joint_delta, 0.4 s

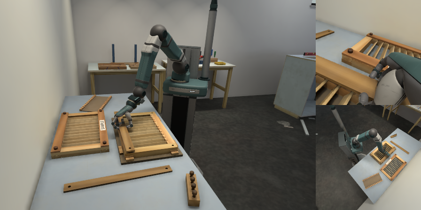R joints 27 43 118 -28 41, 584 -224 51, 42 24 -88, 52 -85 2, 22, tips 18 22 106, 17 72 108, 6 45 63. Torso joints 681. Base. Camera 1540 172 617, -91 -20 -37, -23 97 5

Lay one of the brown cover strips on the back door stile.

R500511496496515485t500505498i501495499m500500501 B500500500
